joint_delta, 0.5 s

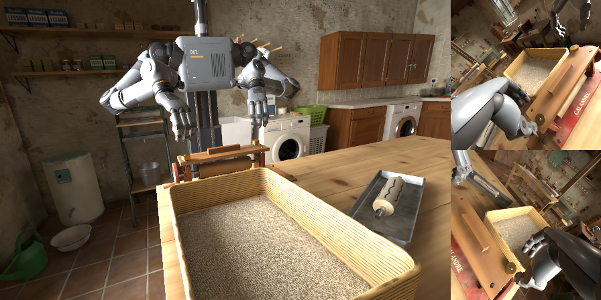R joints 6 50 -21 129 36 -72 24, 509 -215 1040, -1 -1 -100, 94 35 -2, 43, tips 17 17 124, 26 77 125, 6 77 124, -15 77 121. L joints 23 48 -52 134 19 -78 53, 459 66 1040, 0 0 -100, -94 34 0, 43, tips 17 -17 123, 26 -76 125, 6 -77 124, -15 -77 121. Torso joints 798. Base. Camera 1149 -296 1163, -91 31 -28, 34 94 -6

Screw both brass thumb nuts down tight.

done
